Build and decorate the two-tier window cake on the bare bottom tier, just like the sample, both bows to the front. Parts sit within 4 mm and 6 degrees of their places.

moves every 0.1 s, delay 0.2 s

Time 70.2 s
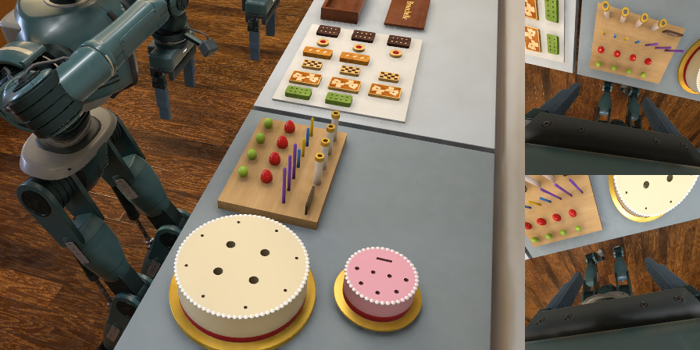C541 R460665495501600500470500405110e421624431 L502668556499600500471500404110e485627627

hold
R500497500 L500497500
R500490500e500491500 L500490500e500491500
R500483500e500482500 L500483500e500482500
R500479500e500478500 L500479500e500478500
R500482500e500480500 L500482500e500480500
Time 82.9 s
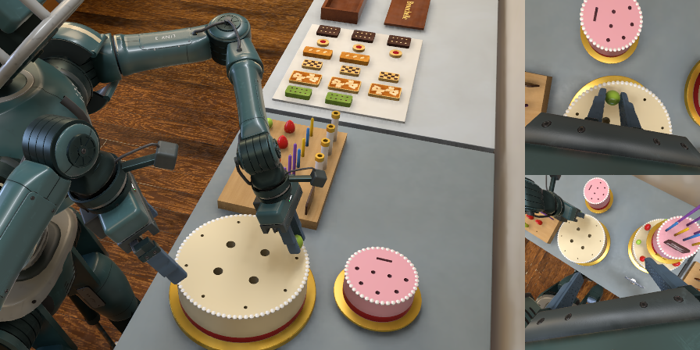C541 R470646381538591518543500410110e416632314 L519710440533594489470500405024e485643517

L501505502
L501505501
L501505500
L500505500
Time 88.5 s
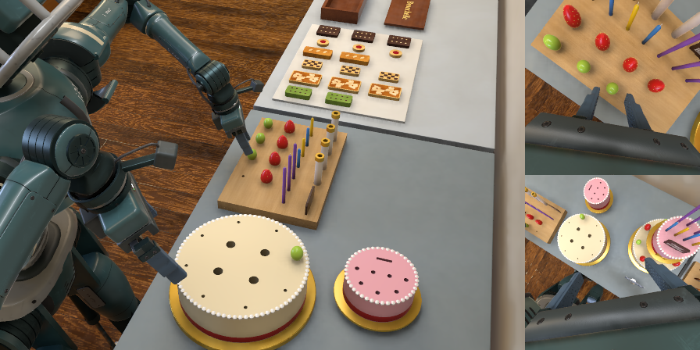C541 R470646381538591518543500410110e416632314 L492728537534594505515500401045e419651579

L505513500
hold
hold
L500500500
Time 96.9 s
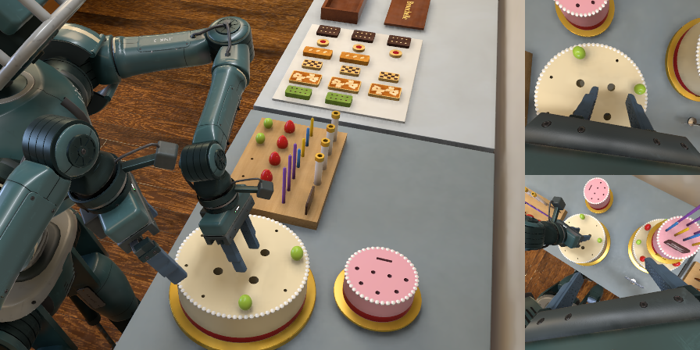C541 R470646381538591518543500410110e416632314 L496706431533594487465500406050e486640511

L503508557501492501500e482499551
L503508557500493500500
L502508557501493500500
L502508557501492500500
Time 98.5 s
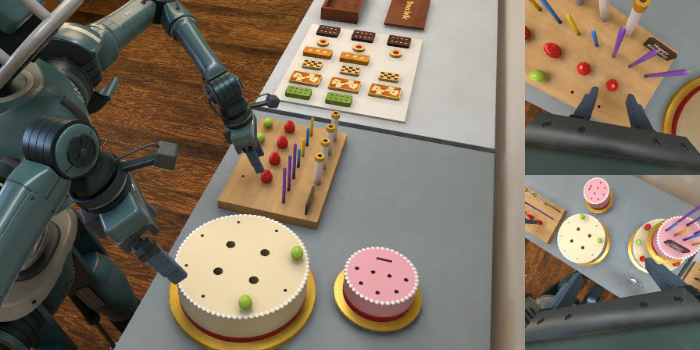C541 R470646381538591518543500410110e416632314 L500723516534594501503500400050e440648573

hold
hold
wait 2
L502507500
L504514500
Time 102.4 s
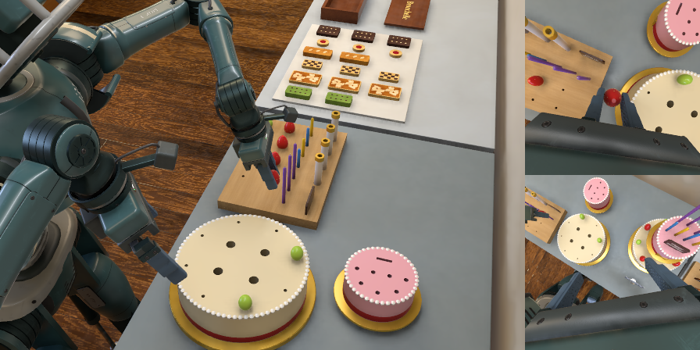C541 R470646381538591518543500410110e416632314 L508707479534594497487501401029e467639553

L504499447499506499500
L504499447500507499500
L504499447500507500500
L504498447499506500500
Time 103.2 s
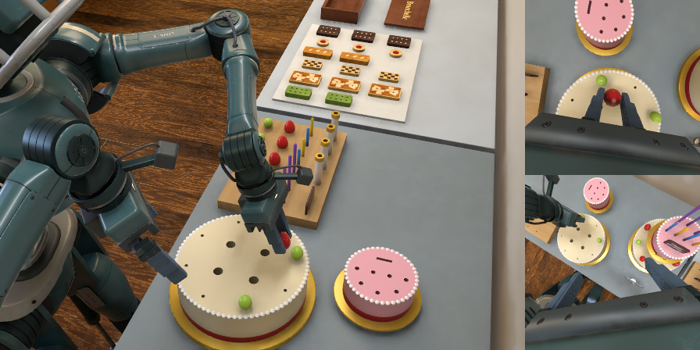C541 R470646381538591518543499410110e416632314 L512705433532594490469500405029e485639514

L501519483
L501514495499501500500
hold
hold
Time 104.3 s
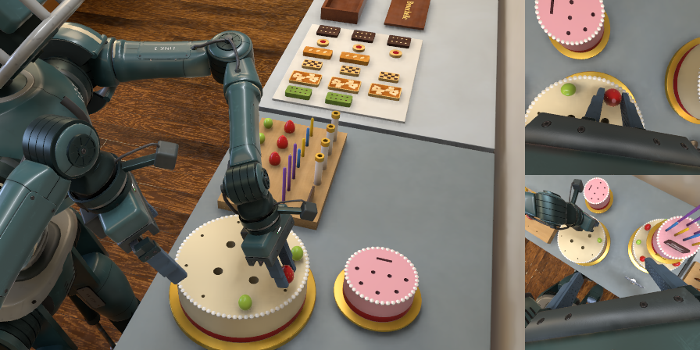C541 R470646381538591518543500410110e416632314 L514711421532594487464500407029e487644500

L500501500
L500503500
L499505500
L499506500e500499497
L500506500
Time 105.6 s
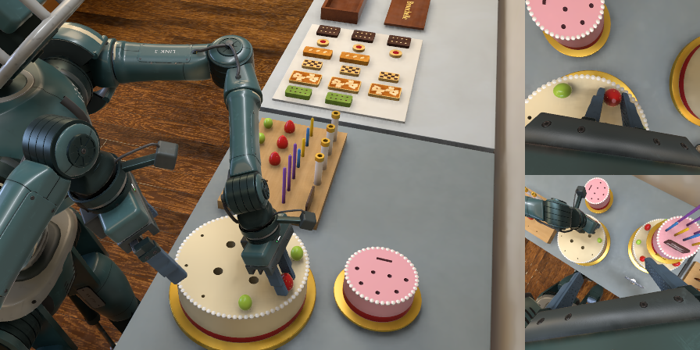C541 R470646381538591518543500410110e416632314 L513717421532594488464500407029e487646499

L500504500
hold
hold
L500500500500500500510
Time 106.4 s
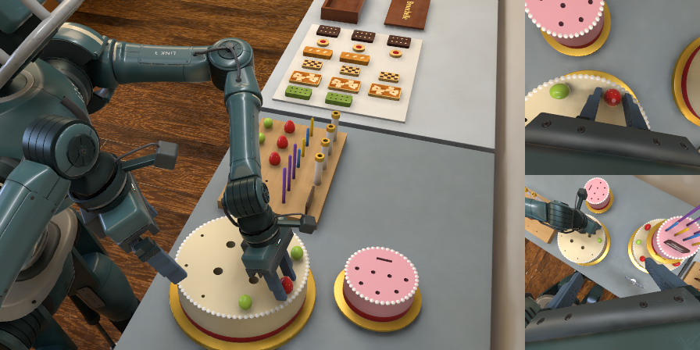C541 R470646381538591518543500410110e416632314 L514719421532594487464500407038e487647499

L499492500
L500481500500500500505
L501469502
L500461506500499500500
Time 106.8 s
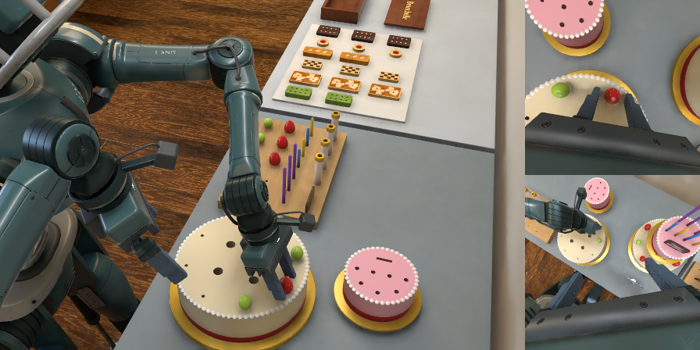C541 R470646381538591518543500410110e416632314 L513716421532594488464500407045e487646499

L497470522500497500500
L495489540500495500500
L494502552500493500500
L493506555500493500500
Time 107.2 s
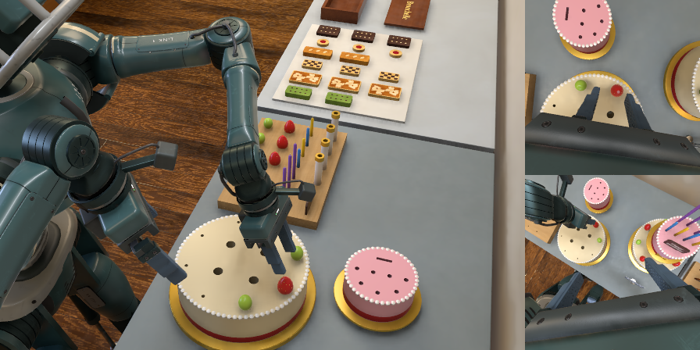C541 R470646380538591518543500410110e416632314 L512704427533594488466500406045e486639504

L492508555501493501500
L493508554501493501500
L493508554500493500500
L493507554500493500500
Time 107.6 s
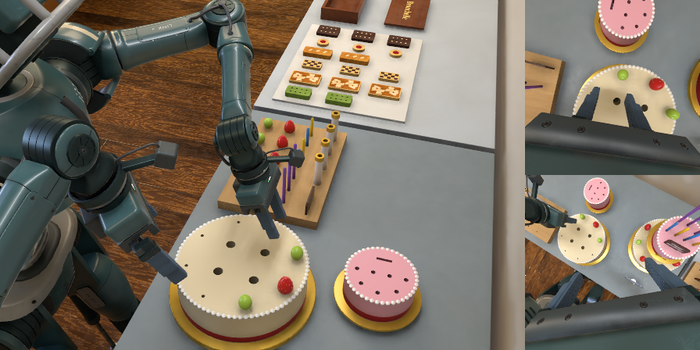C541 R470646381538591518543500410110e416632314 L509706451534594492476500403045e483638525

L493507554501493501500
L493507554501493501500e471501543
L493507555500493500500
L493507555500493500500
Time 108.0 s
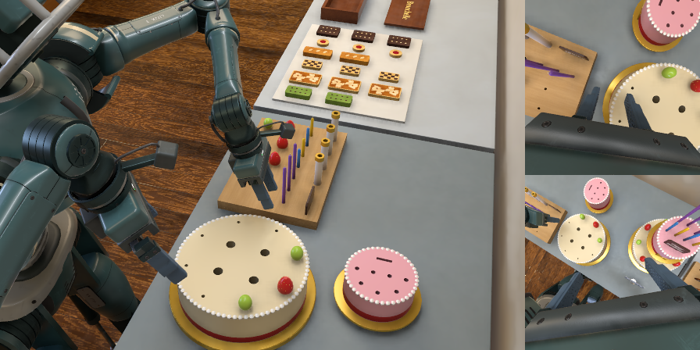C541 R470646381538591518543500410110e416632314 L506709474534594495486500401045e473640545

L493507555501493500500
L493507554501493500500
L493507554500493500500
L493507555500493500500
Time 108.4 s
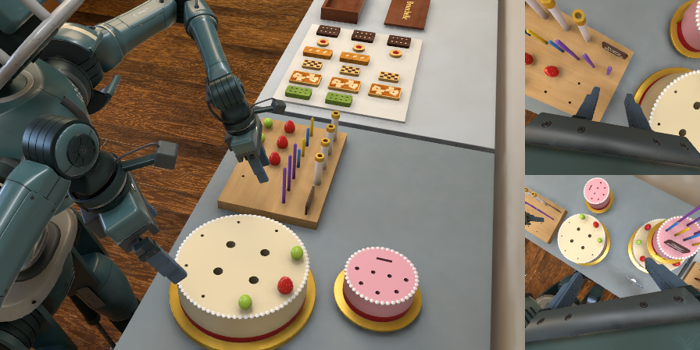C541 R470646381538591518543500410110e416632314 L502712498535594499497500400045e457642563

L493508555501493500500
L493508555501492500500
L493507554500492500500
L493506555500493500500
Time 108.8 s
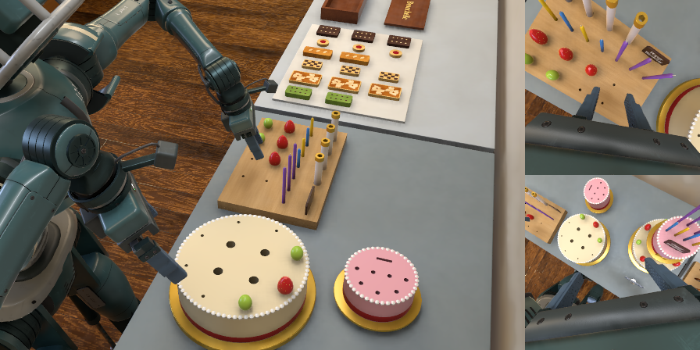C541 R470646381538591518543500410110e416632314 L499715521535594502507500400045e436647575

L493507554501493501500
L494509553501493501500
L498514541500495500500
L503521524500497500500
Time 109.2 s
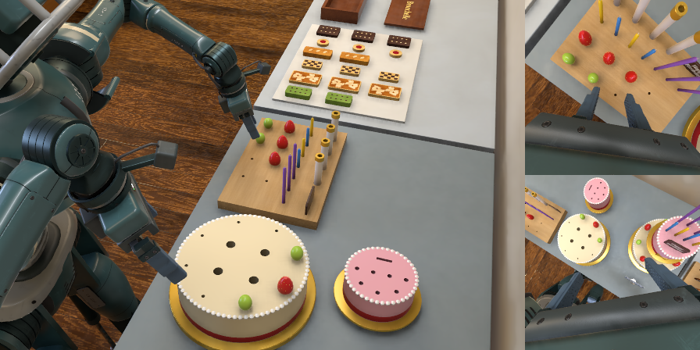C541 R470646381538591518543500410110e416632314 L496718544533594506518500402045e417651579

L505517510
L503507502
L500501500
hold
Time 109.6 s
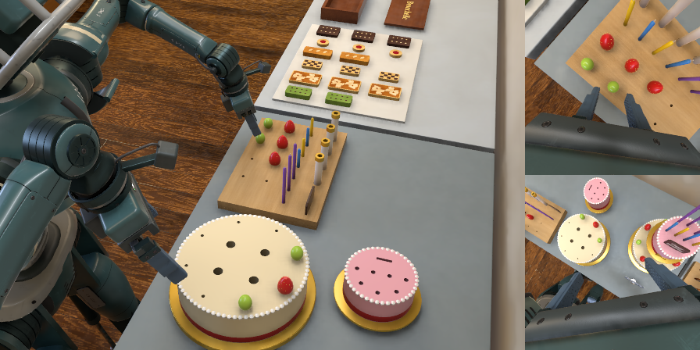C541 R470646381538591518543500410110e416632314 L496725554533594507522500402045e413651579

hold
hold
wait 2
L503505500
L505512500
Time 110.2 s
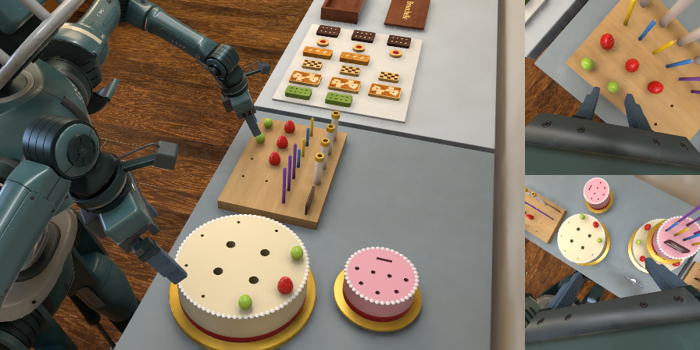C541 R470646381538591518543500410110e416632314 L496725554533594507522500402045e413651579

L507519500
L508521501
L506518501
L504513501
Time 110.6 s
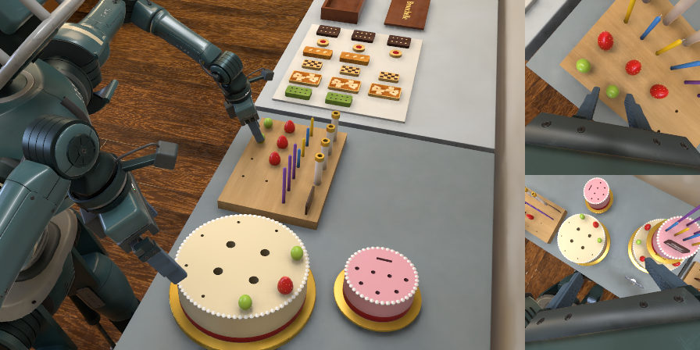C541 R470646381538591518543500410110e416632314 L499731554533594508522500402045e417651579

hold
L500502500
L500500500
L500500500500500500476
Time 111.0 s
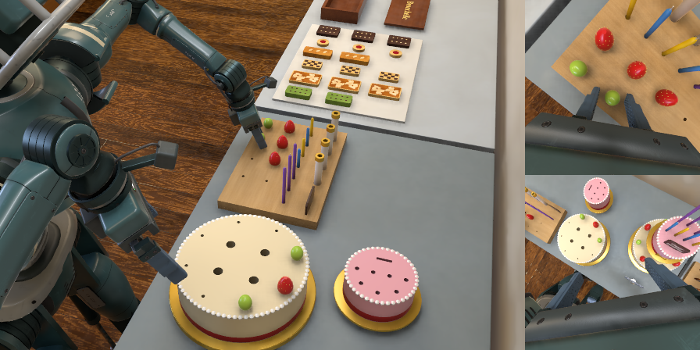C541 R470646381538591518543500410110e416632314 L500736554533594508522500402045e421651579

hold
hold
hold
hold
hold
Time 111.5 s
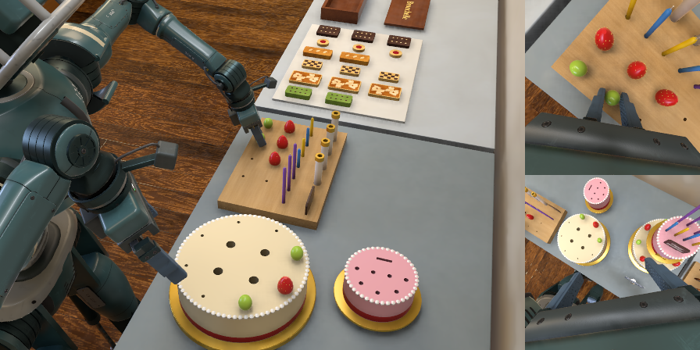C541 R470646381538591518543500410110e416632314 L500736554533594508522500402025e421651579

hold
L500500500500500500496
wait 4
L500491500
L500481499
L499474494500501500500
L498472485500502500500
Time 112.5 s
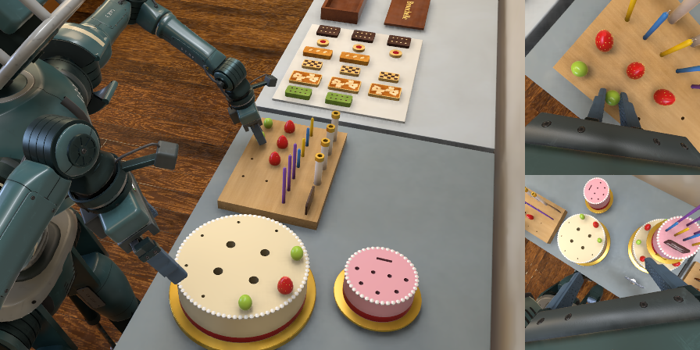C541 R470646381538591518543500410110e416632314 L500733554533594508522500402024e421651579

L496476468500505500500
L494483452500507500500
L494487445500508500500
L494489444500509500500
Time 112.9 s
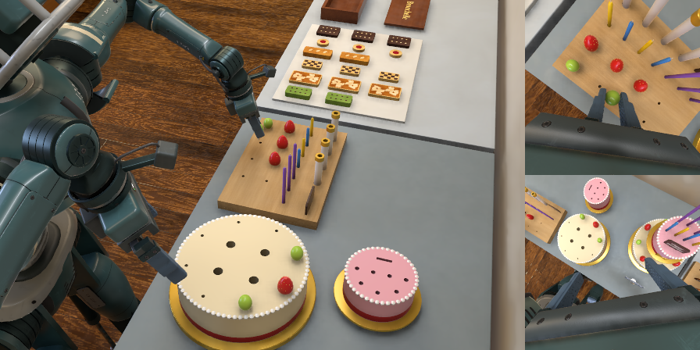C541 R470646381538591518543500410110e416632314 L499722544534594506517500401024e419651579

L493489445500509500500
L493488445499509500500e536495490
L493488445499508500500e539493486
L493488444500508500500e543492482
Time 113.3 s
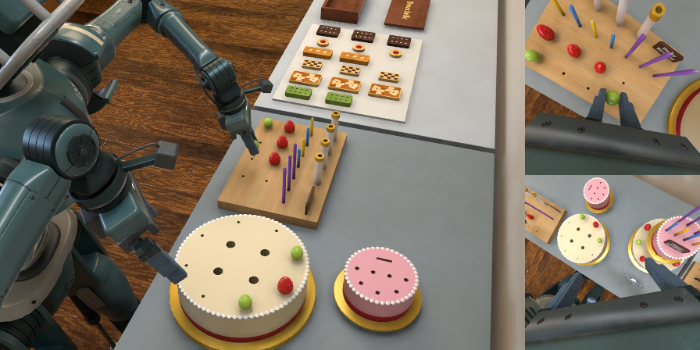C541 R470646381538591518543499410110e416632314 L496717520534594502504501400024e430650577

L493489444500509500500e547493475
L493488445500509500500e546491472
L493487445499509500500
L493488445499508500500
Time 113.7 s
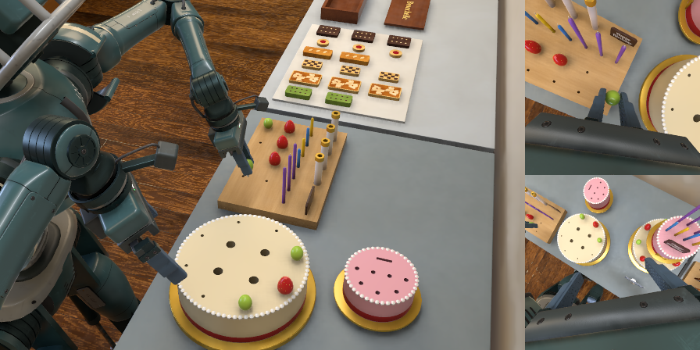C541 R470646381538591518543500410110e416632314 L494712496535594498491501400024e449647569

L494489445499508500500
L493492448500508500500
L495504462500506500500
L497516479499504500500e513505481
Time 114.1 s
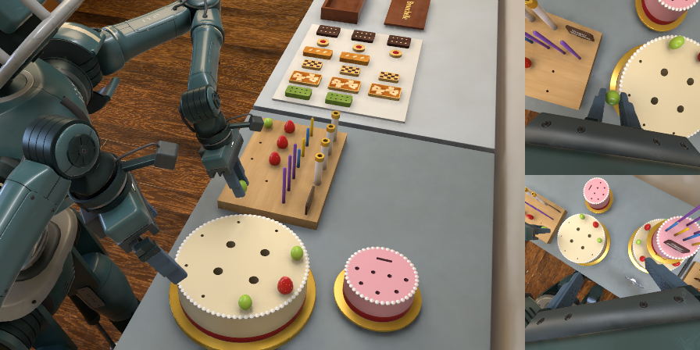C541 R470646381538591518543499410110e416632314 L491707473534594493479500402024e468644553

L499514493
hold
L500500500
hold
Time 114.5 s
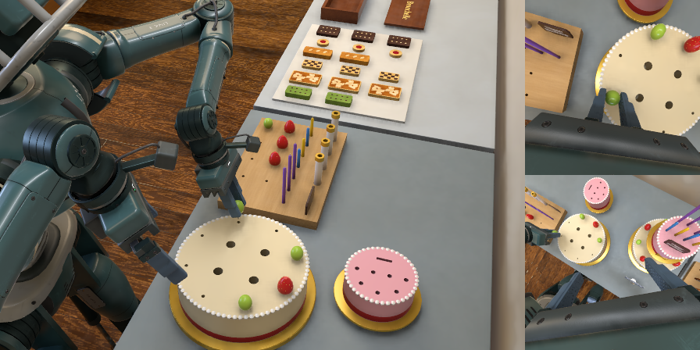C541 R470646381538591518543500410110e416633314 L490711465534594491474500403024e475645543

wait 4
L500501500
L500504500
L500505500
L500505500
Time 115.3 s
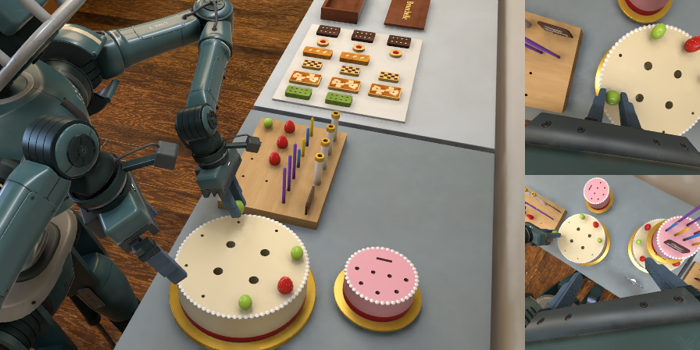C541 R470646381538591518543500410110e416632314 L490712465534594491474500403024e475645543

L500505500
L500506500
L500506500
L500505501
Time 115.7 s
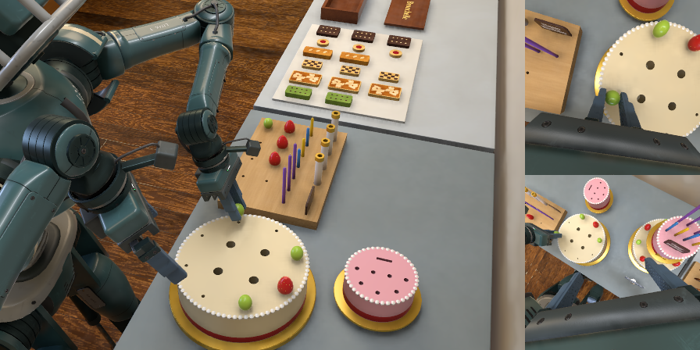C541 R470646381538591518543500410110e416632314 L490714465534594491474500403024e475646543

L500505501
L500505500
L500505500
L500505500
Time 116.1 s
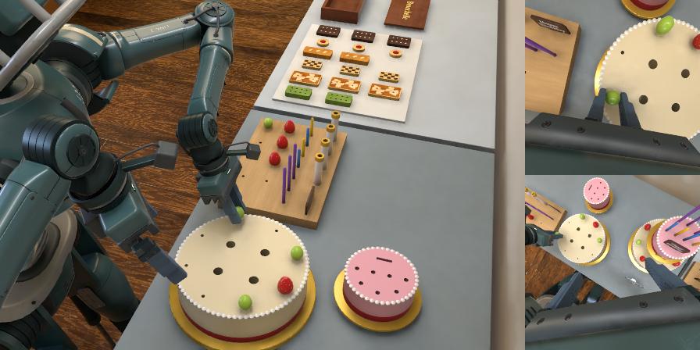C541 R470646381538591518543500410110e416632314 L490716465534594491474500403024e475647543

L500505500
hold
L500501500
hold
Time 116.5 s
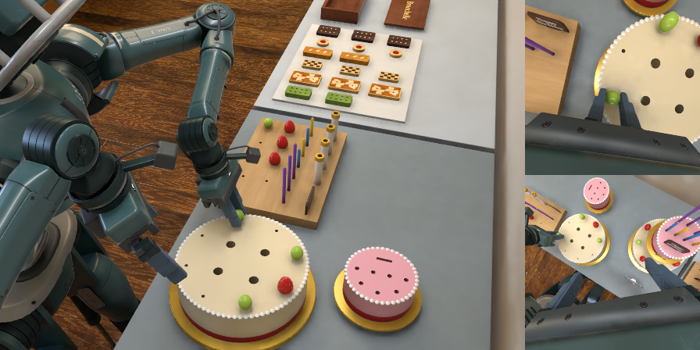C541 R470646381538591518543500410110e416632314 L490718465534594491474500403024e476649542

hold
L500500500500500500510
L500500500500500500509
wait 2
L500495500500500500506
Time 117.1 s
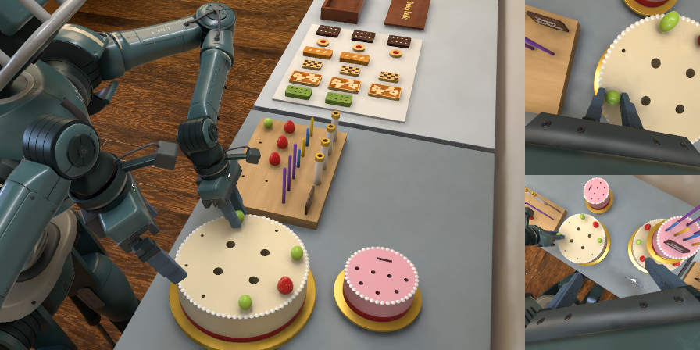C541 R470646381538591518543500410110e416632314 L490718465534594491474500403033e476649542

L500486500
L501475502500500500512
L501465506500499500500
L504471518500497500500
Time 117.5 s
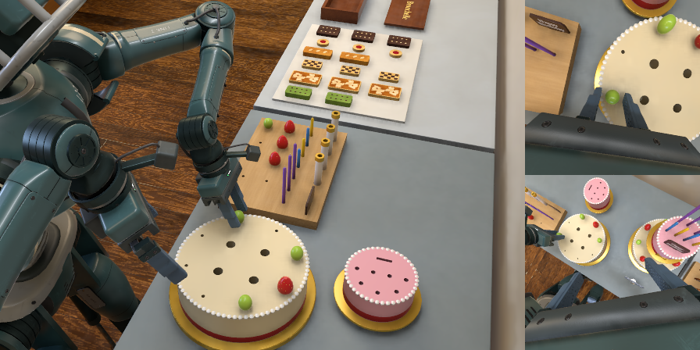C541 R470646381538591518543500410110e416632314 L490716465534594491474500403039e475648543

L508490535500494500500
L510505548500493500500
L510510551500492500500
L510510550501492500500e464504533
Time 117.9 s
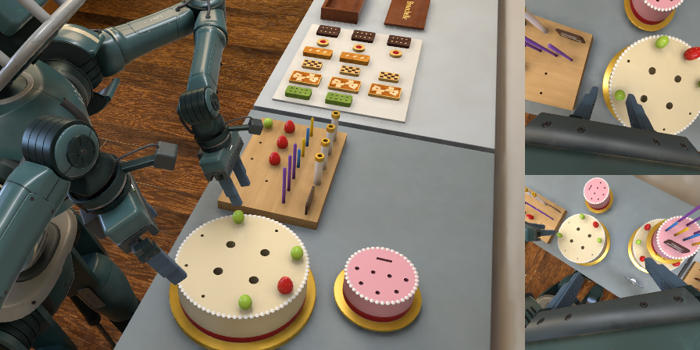C541 R470646380538591518543500410110e416632314 L492705473534594492479500402051e469643551

L510511550501492500500
L511510549500492500500
L510511550500492501500
L511510550501492500500
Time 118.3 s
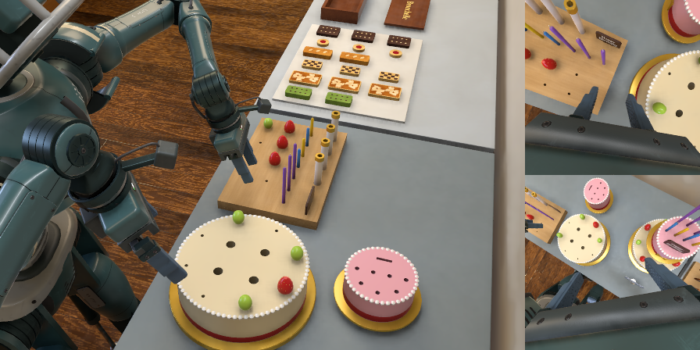C541 R470645381538591518543500410110e416632314 L496710495535594496490500400051e453645566

L511510550501492500500
L510511549500492500500
L511512548500493500500
L511516538501494500500
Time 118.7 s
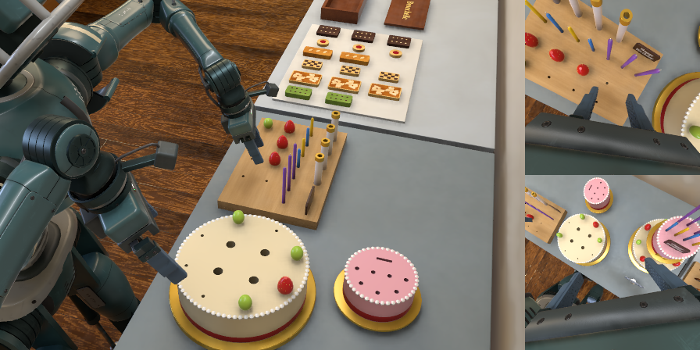C541 R470646381538591518543500410110e416632314 L500714516534594501502500400051e437648574

L510520522
L507518508
L503509502
hold
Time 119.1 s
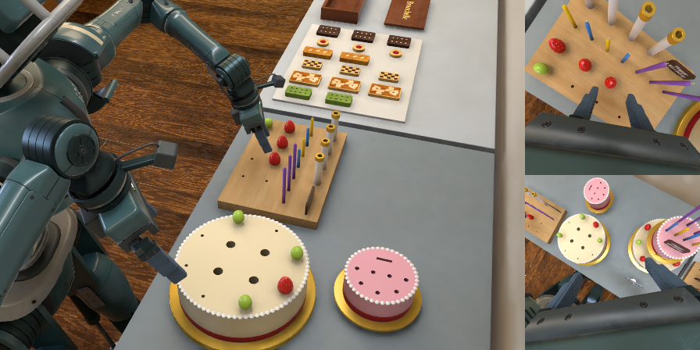C541 R470646381538591518543500410110e416632314 L504721532534594504510500401051e431650576

hold
hold
hold
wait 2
L503506500
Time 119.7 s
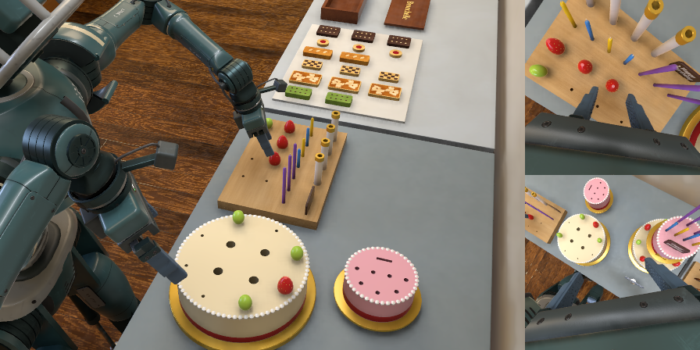C541 R470646381538591518543500410110e416632314 L505724533534594504510501401051e432650576

L505514501
L507521501
L509524501
L507521500e514502495
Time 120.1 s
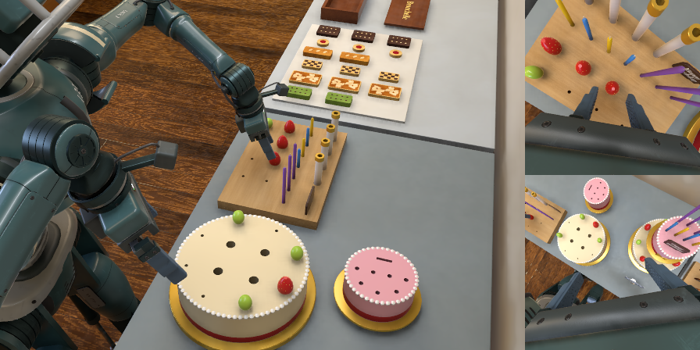C541 R470646381538591518543500410110e416632314 L507727533534594504510501401051e433651576

L505515500e510500496
L503507500
hold
hold
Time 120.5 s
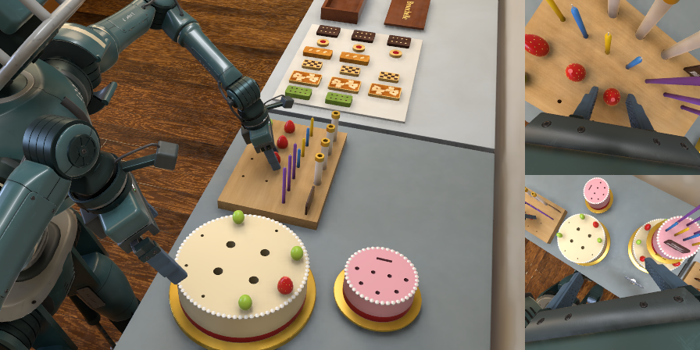C541 R470646381538591518543500410110e416632314 L509735533534594504510501401051e438652574

L500499500499500500475
hold
L500500500
hold
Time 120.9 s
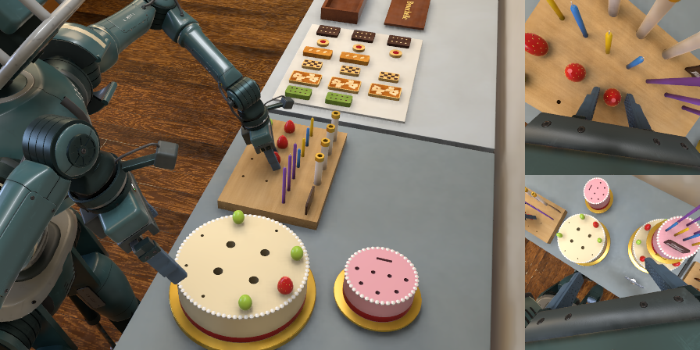C541 R470646381538591518543500410110e416632314 L509736533534594503510500401041e439652574

hold
hold
L500500500500500500495
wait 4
L500491500
L500481500
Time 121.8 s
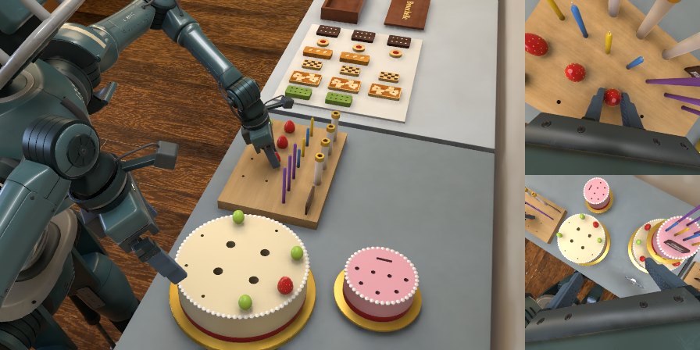C541 R470646381538591518543500410110e416632314 L509735533534594503510500401029e438652574

L500470500
L500463498
L500455491500501500500
L500450483500502500500
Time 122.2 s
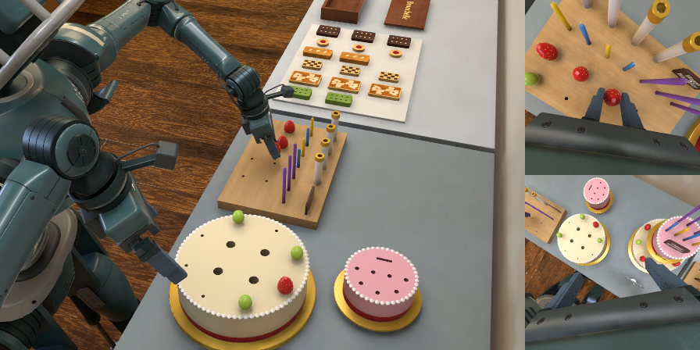C541 R470646381538591518543500410110e416632314 L509726533534594503510500401029e436651575

L500454472500504500500
L500462462500505500500
L501473453500506500500e531485485
L500483446500507500500
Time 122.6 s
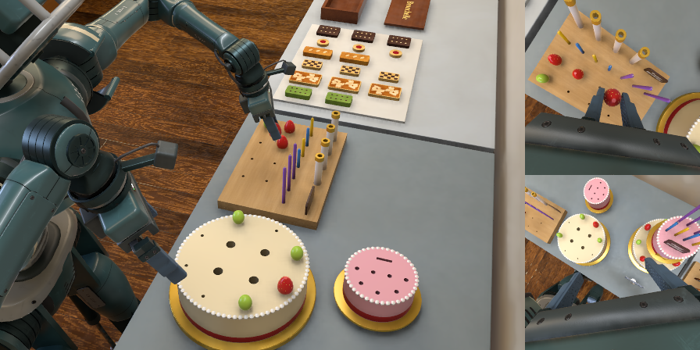C541 R470646381538591518543500410110e416632314 L509706524535594501506499400029e436647575

L500492444500508500500
L500498443500508500500
L500500442499508500500
L499500442499508500500
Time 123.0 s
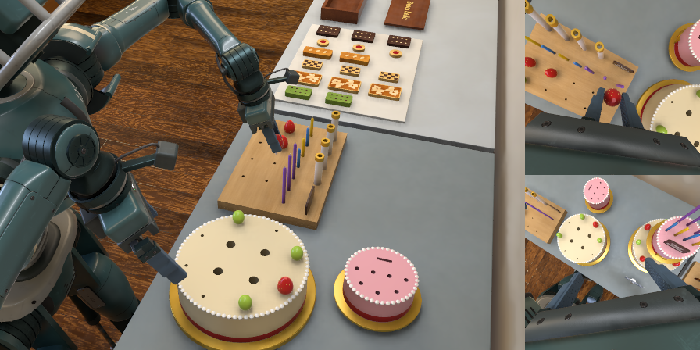C541 R470646381538591518543500410110e416632314 L510700501535594498495500400029e451642567

L499500443499508500500
L500502443500508500500e534495459
L500509446500507499500e530497459
L499517452499506499500
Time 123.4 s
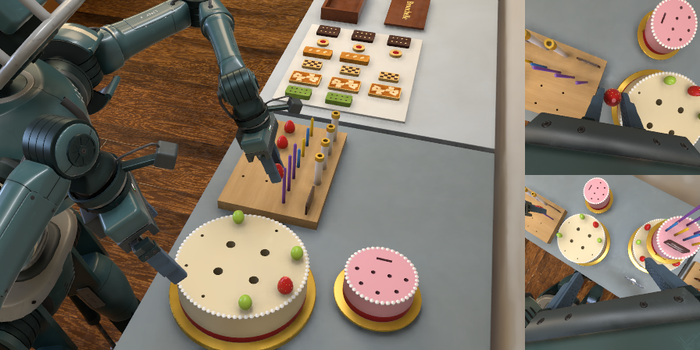C541 R470646381538591518543499410110e416632314 L510700476534594494483500401029e467640552

L499525469499504500500
L500527487500502500500
L500518498
L500506500
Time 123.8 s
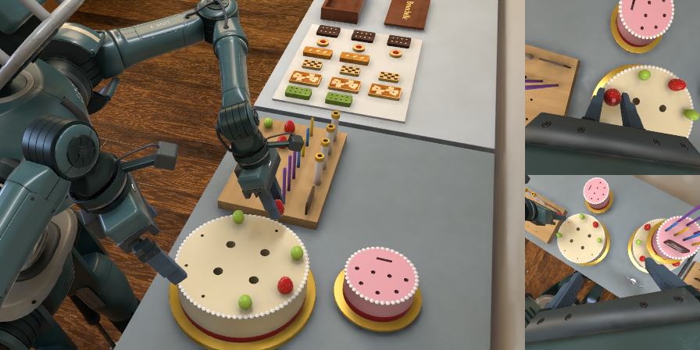C541 R470646380538591518543500410110e416632314 L510708459534594492476500403029e478641536

hold
hold
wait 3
L500501500
L500503500
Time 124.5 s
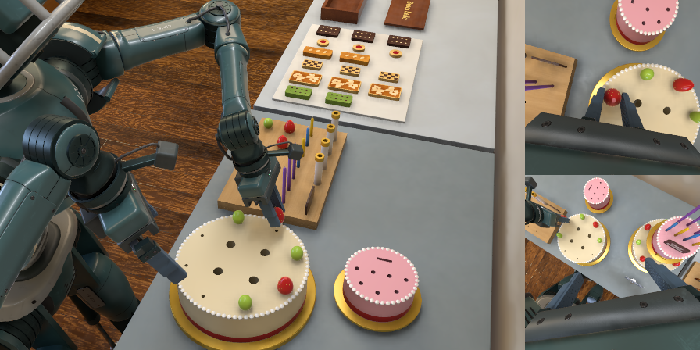C541 R470646381538591518543500410110e416632314 L510711459534594491476500403029e479644535

L500506500
L500506500
L500505500
L500505500
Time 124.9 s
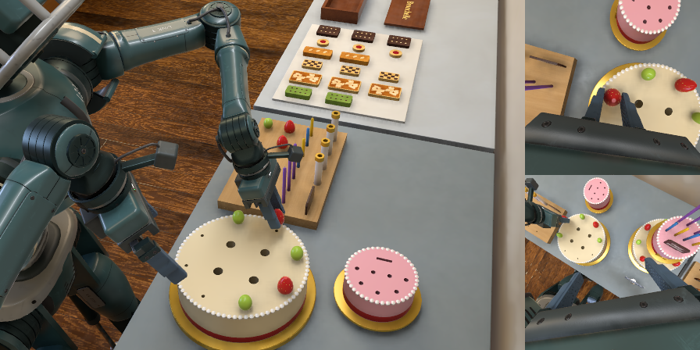C541 R470646381538591518543500410110e416632314 L510713459534594491476500403029e479645535

L499506500
L499506500
L500505500
L500504500
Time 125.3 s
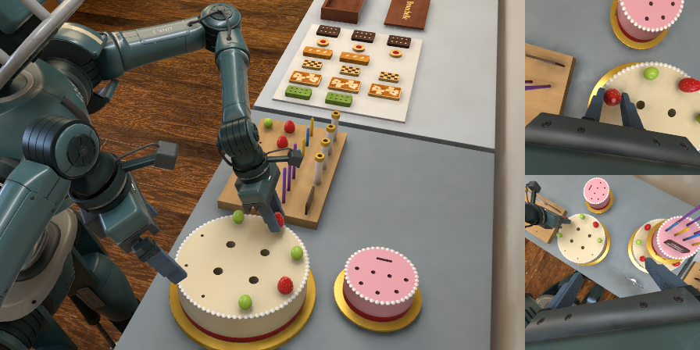C541 R470646381538591518543500410110e416632314 L510715459534594491476500403029e479646535

L500505500
L500505500
L500505500
L500504500
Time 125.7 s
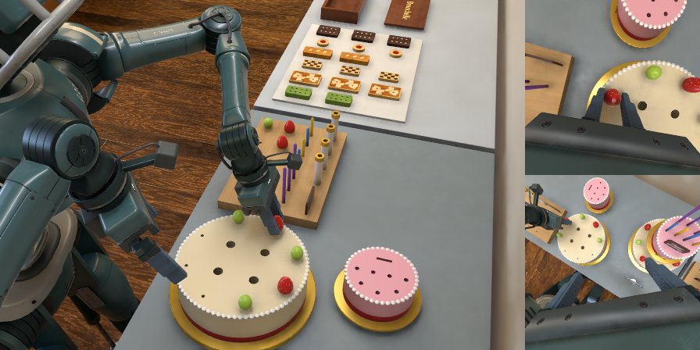C541 R470646381538591518543500410110e416632314 L510717459534594491476500403029e480647535

hold
hold
L500500500500500500510
L500500500500500500509
